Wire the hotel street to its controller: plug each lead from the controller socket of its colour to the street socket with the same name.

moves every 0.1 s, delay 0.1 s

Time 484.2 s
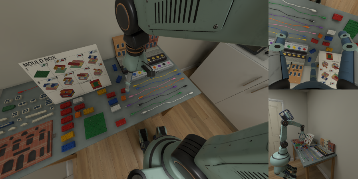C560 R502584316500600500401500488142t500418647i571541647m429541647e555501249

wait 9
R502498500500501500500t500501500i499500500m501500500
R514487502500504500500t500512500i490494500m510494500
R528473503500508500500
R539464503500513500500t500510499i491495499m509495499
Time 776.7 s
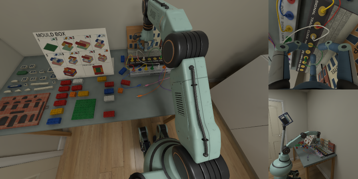C560 R522606397500600500509500600030t500477633i520511633m480511633e539544312

R522491523507502499500t500487506i514508508m486508508
R529494529510503499500t500487507
R529498529511503499500t500493506
R522507523508502499500
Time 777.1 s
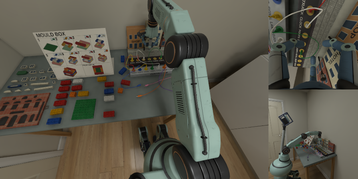C560 R531603407502599511512489599058t500464639i533519640m467519640e542547315

R515515516505501499500
R507515509503501500500
R502511503
R500507500
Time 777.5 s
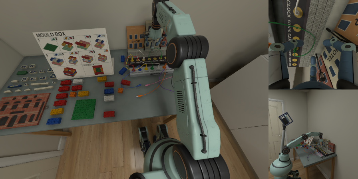C560 R537608413502599517514483598061t500462641i534519641m466519641e545549316

R500505500t500499500
Ri500501500
hold
hold
R500511500
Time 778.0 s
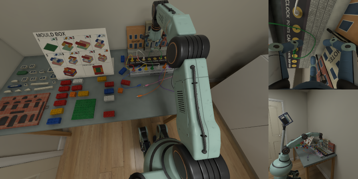C560 R537610413502598518514482597061t500461641i534519641m466519641e545549316

R500522501i500502500
R500528501i500501500
R500526500
R500521500
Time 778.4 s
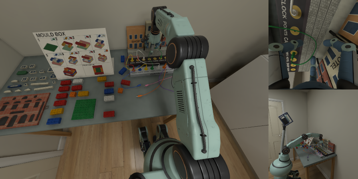C560 R537617414502598517514483597062t500461641i534520641m466519641e545550317

R500514500
R500510500
R499506500i500499500
R494504499
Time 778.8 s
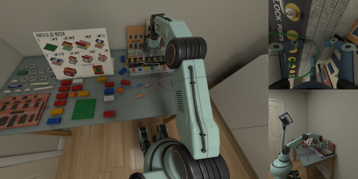C560 R537624414502598517514483597061t500462640i534520641m466519641e545551317

R488503499
R484503499t500497502
R484503499t500496502
R484503499
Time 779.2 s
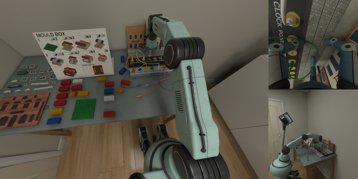C560 R533624413502599517514483598060t500464639i534519641m466519641e543551317

R485503499t500494502
R490502499t500494503
R495500500t500493503
R498496500
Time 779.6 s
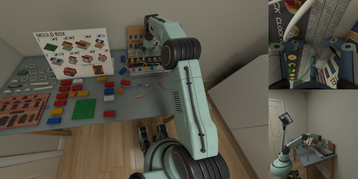C560 R528624413502599517514483598060t500463640i534519641m466519641e541552317

R499490500t500494502
R500480500
R500472500t500502499
R500472500t500504498
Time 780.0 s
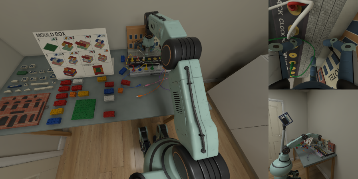C560 R527620412502599517514483597065t500457643i534519641m466519641e540550316

R500476500
R500484500
R500489500
R500494500
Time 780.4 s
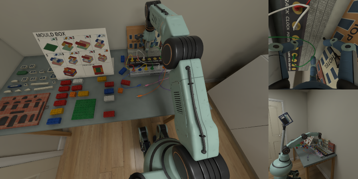C560 R527609412502598517514482597062t500460641i534519641m466519641e541549316

R500496501
hold
hold
hold
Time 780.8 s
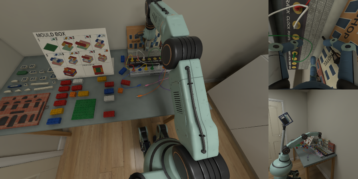C560 R527607413502598517514483597062t500461641i534519641m466519641e540550316

R495500480499497499500t500503498i495497493m505497493
R490499459498493499500t500511494i490494492m511494492
R486496446497490499500t500512492i490495493
R486497443496488499500i491495497m509495497
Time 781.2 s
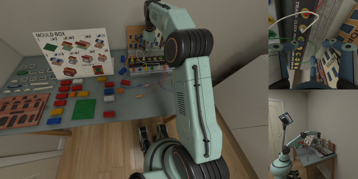C560 R525607404502599516509484598051t500465639i529516636m471516635e540539309

R485499441495486498500
R485499440495485498500t500502500i495497500m505497500
R485498441494484499500t500503500i496498500m504498500
R485499442493483500500t500505500
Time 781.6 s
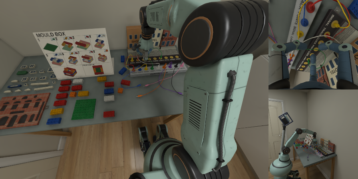C560 R519607379502599512489489599032t500473633i520512633m480511633e541521292

R486501442494484500500t500504498i497498498m503498498
R486505443495486500500t500510495i489494493m511494493
R486516447495487500500t500502499i497498498m503498498
R488526456495489500500t500506497i492495495m508495495
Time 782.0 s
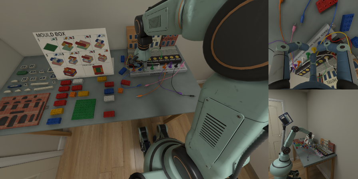C560 R513607354501600505466495594020t500480631i515509631m485508630e542511276

R491529468496493500500t500498503i506503504m494503504
R495526479498496500500
R498519489t500497503
R499513497
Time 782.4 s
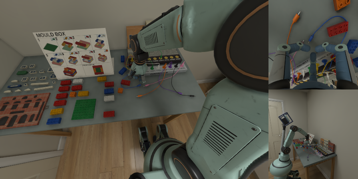C560 R509619339501600501455500589018t500482632i514508631m486508631e542510273

R500508500
R500505501
hold
R500500500
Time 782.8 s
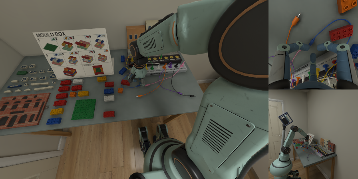C560 R508623338500600500455500589023t500480633i517510633m483510632e541510275

hold
hold
R500508500
R499516501500501500500
R499519501500502500500
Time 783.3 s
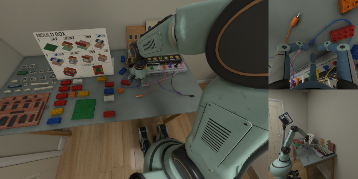C560 R508625338500600500455500589023t500480633i517510633m483510632e541511275

R499518501500502500500
R500517500
R500516500
R500513499
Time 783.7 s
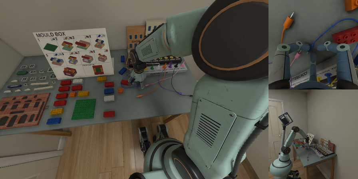C560 R508633338501600500457500590023t500480633i517510633m483510632e539513279

R500510499
R500505500
hold
hold
Rt500505500i496498500m504498500
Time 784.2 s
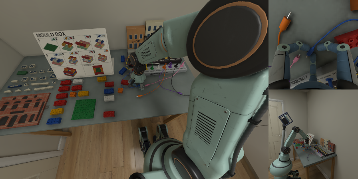C560 R508636338500600500457500590023t500481632i517510632m483509632e538515282

hold
Rt500505500
Rt500499500i500500501m500500501
Rt500501499i497499499m503498499
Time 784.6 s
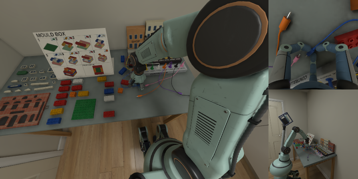C560 R508636338500600500457500590016t500485632i514508632m486508632e538515281

Rt500503498i495497497m506497497
Rt500505498i493496496m507496496
hold
R500498500t500505498
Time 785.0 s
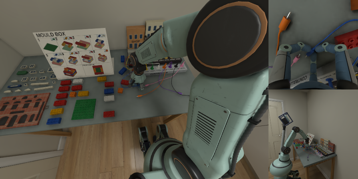C560 R508636338500600500457500590011t500485631i511507630m489507631e538515282

R500495500i497497498m504496497
R500491500t500506497
R499487500
R499485500
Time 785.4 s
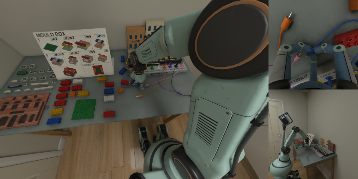C560 R508634338500600500457500590009t500485632i509506630m490507630e538514280

R500484500
R501487500
hold
R500499500
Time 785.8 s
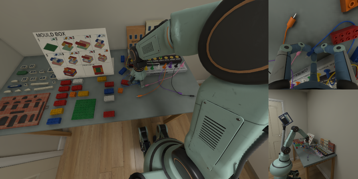C560 R508628338500600500457500590009t500486632i509507630m490508630e540512277

hold
hold
R496485497t500509494i493494494m508493493
R492468493t500514490i486490488m515489487
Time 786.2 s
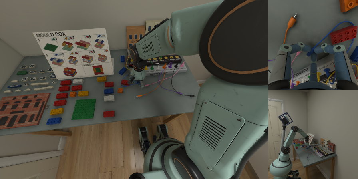C560 R508627338501600500457500590009t500486632i509507630m490508630e540512277

R489455492t500516489i485489487m516488486
R488449494
R489448501t500516490
R491448508
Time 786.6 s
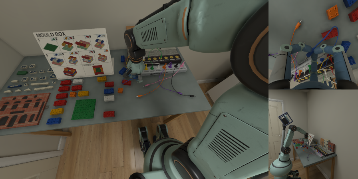C560 R503607335500600501457500590005t500487631i506507629m494508630e543508269

R498453519i487488486m513487486
R506460531499499501500
R516474541499499504500
R524486546498500508500
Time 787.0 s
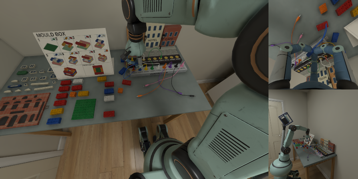C560 R504588345499600500456500590005t500487632i506507629m494508630e543507269

R527493547497500515500
R528497547497500520500
R525503543496500522500
R523507540496500523500
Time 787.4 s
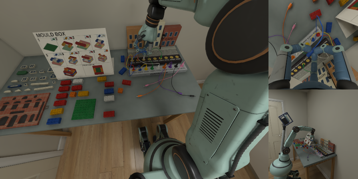C560 R514585365475597495457494590005t500487632i506507629m494508630e545513281

R520511537497500523500
R519514535497500523500
R519517535496500524500
R518520535496500524500
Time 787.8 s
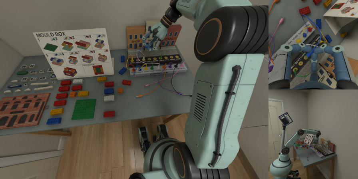C560 R522589380444582489460485590005t500487632i506507629m494508630e553526299

R518526536496500524500i487487486m513486486
R517533534496500523500
R513543525497500519500
R507549513498501514500
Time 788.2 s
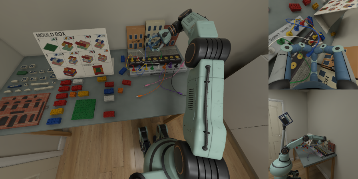C560 R529600395420559484466478591005t500487632i506507630m493508630e564551317

R501544505499501508500t500514491i489488487m511486488
R500534501t500513492i491488489m509487489
R499522500t500513493i491492492m510491491
R500512500
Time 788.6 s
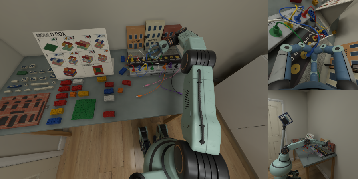C560 R530617397415550484469476592005t500486632i506506630m493507630e568567323

R500506500t500513492
R500503500t500513492i490491491m511490490
hold
R500501500
hold
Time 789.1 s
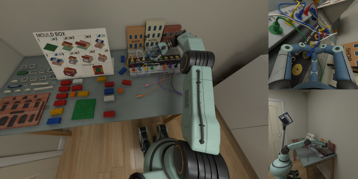C560 R530619397415550484469476592006t500487632i506507630m494508631e568568324

hold
R499502499
R498504498
R498504499m510490490
R499503500
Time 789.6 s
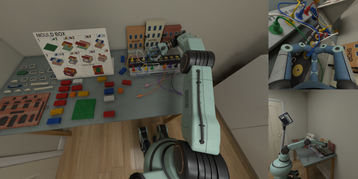C560 R530620397415551484469476592006t500487632i506507630m494508631e567568324

R498503500
R496501499
R494500499
R494500499
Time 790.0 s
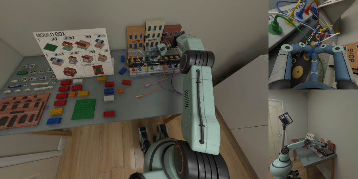C560 R529621396415551484469476592006t500487632i506507630m494508631e567567324

R495500500
R496500500
hold
R499501501
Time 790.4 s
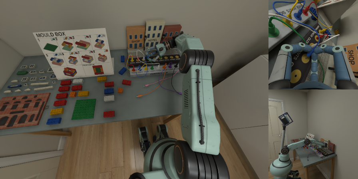C560 R527622396415550484469476592006t500487632i506507630m494508631e566567324

R501502501
R502503500
R502502500
hold
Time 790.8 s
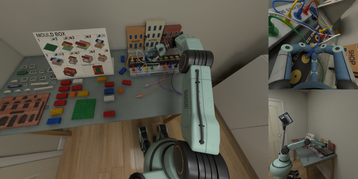C560 R527622396415550484469476592006t500487632i506507630m494508631e566567324

Rt500514491i489490489m512489488
Rt500515490i487489488m513488487
R501501500499500500500i487489487m514487486
R503501502498501499500t500514491i489490489m512488488
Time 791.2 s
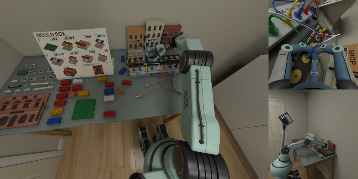C560 R527622396415550484469476592006t500488632i506507630m494508631e566568324

R505501503497502498500t500512492i490490491m510489490
R507501504496503496500t500512493i491491492m509490491
R508501504496503494500t500511493i491492492m508490492
R509502504496503492500i491492492m507490492
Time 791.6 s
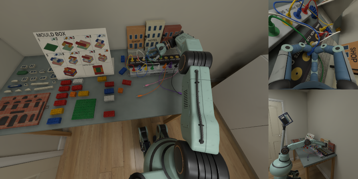C560 R528622398417553484470481594006t500487633i507507631m495509632e567569324

R509503504497503491500
R508504504498504489500i490492493m506490492
R506504503499503488500t500511494i491492493
R503502502501501488500
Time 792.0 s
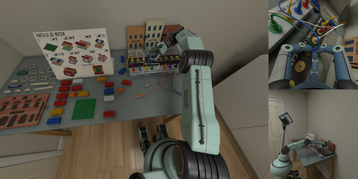C560 R531623399424563486473489596006t500487634i507507631m495509632e566567324

R502503501502500488500
R501503501502500490500
R500504501502499492500m505490493
R500504501502499495500
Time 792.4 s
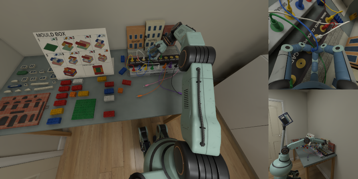C560 R532623399434574488472491595006t500486634i507507631m496509631e563562322

hold
R500504500500500499500
hold
hold
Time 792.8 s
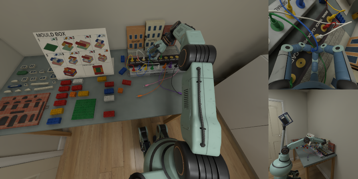C560 R532623399437577488471491595006t500486634i508507631m496509631e562560322

R501502501i492493494m505491493
R501501501500500499500t500508494i495495496m502493495
R500501500500500496500t500502497i502499500m495497499
R499500500501500491500t500497498i507502502m490500501
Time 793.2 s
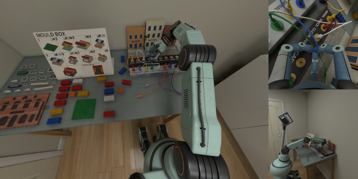C560 R532623399438577488471491595007t500486634i507507631m496509631e562560322

R498499499504500482500i508502503m489500502
R497497499506500472500t500497499i508502502m491501502
R497494499506500466500i504501501m496500501
R497493499507500465500t500499500i501500500m499500500
